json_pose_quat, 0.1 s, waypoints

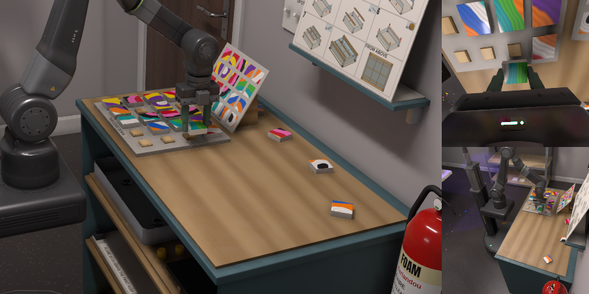R 498 -44 75, 0 0 -100, 100 -3 0, 49. Base. Camera -299 -1622 905, 44 78 -45, 89 -45 7
{"arm": {"position": [0.498, -0.044, 0.075], "rotation": [0.001, 0.719, 0.695, -0.002], "gripper": 0.049}, "base": [0.000, 0.000, 0.000]}

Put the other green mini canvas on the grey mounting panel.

{"arm": {"position": [0.500, -0.008, 0.067], "rotation": [0.001, 0.707, 0.707, 0.000], "gripper": 0.040}, "base": [0.001, 0.000, 0.000]}
